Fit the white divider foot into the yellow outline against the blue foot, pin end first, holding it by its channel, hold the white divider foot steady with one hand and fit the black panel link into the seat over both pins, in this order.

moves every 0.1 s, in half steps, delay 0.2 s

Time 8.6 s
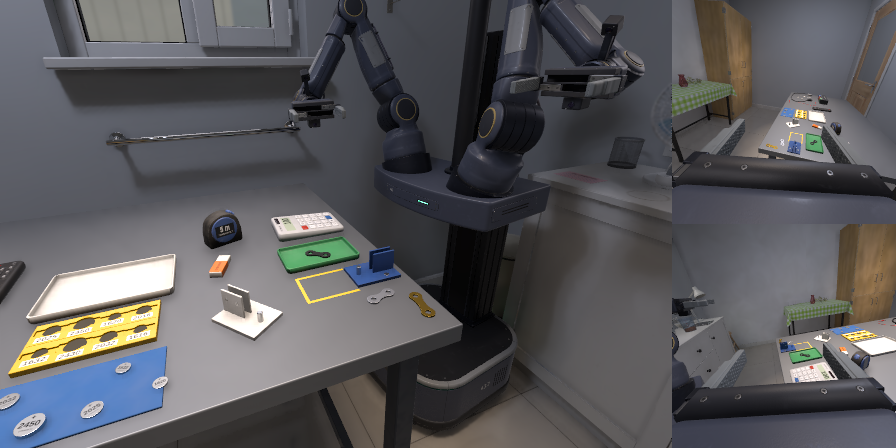C524 R489523471524507403403504477110e511456557 L585507399416507446446499584110e613452486

hold
Le516508514
Le542522533
R502498501 Le560536546
Le567544550
Le571550547
Le569552541
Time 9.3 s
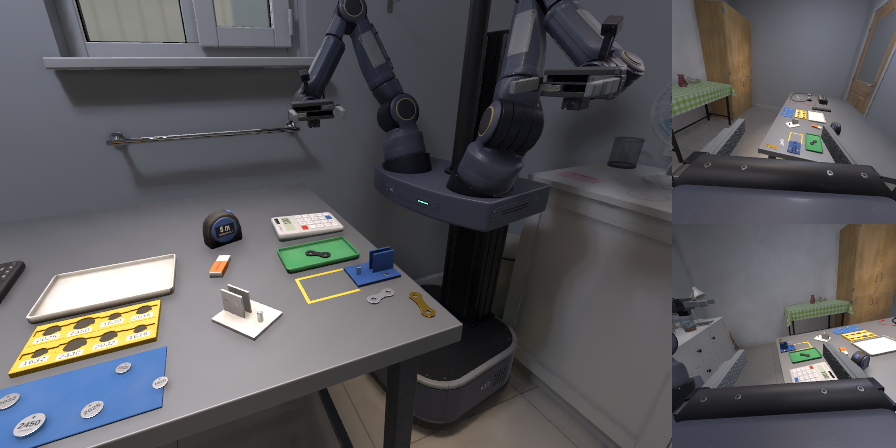C524 R489523471524507403403504477110e511456557 L585507399416507446446499584110e621456491

Le567556536
Le567560532
Le567564527
Le561564520
Le559566515
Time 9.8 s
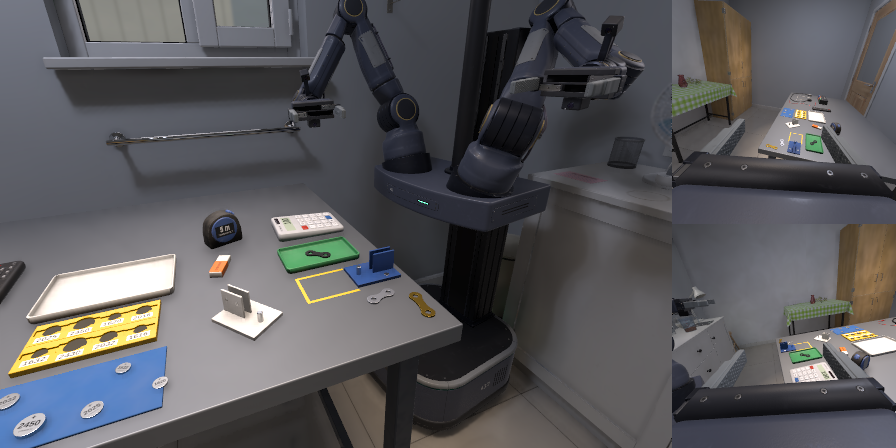C524 R489523471524507403403504476110e511456557 L585507399416507446446499584110e639470502

Le555564510
Le553564505
Le548562501
L491504496504500497460e538540489
L472512489505496494460e520502476
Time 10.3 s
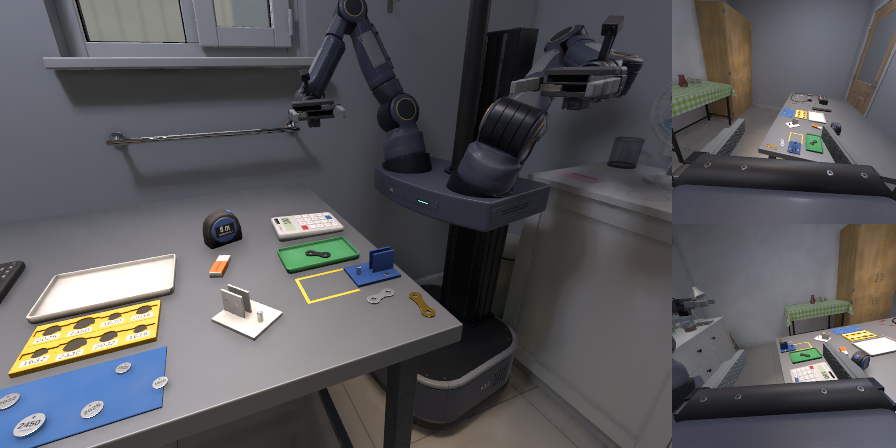C524 R489523471524507403403504476110e511456557 L585507399416507446446499584110e655487505

L448522480510494489460e511464452
L425530471516492485500e514440418
L414538466519490483500e520432383
L408542465520490481460e515430352
L406542464521490479472e498430326
